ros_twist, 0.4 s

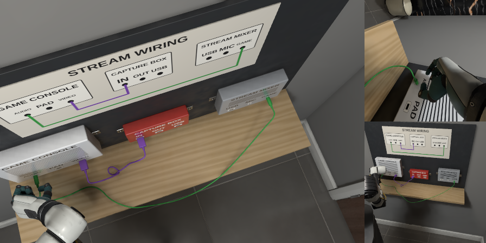R 663 -238 1000, 67 -39 -63, 51 86 0, 14, tips 17 27 107, 17 68 108, 6 44 74, -10 40 65, -21 39 59. Base. Camera 272 -418 2037, 19 -22 -96, -76 -65 0

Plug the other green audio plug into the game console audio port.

twist: {linear: {x: -0.004, y: 0.003, z: 0.000}, angular: {x: 0.00, y: 0.00, z: 0.00}}
gripper: {position: 0.014}
thumb: {thumb_x: 0.000, thumb_y: 0.000, thumb_z: 0.000}
index: {index_x: 0.000, index_y: 0.000, index_z: 0.000}
middle: {middle_x: 0.000, middle_y: 0.000, middle_z: 0.000}
ring: {ring_x: 0.000, ring_y: 0.000, ring_z: 0.000}
little: {little_x: 0.000, little_y: 0.000, little_z: 0.000}
cmd_vel: {linear: {x: 0.000, y: 0.000}, angular: {z: 0.000}}
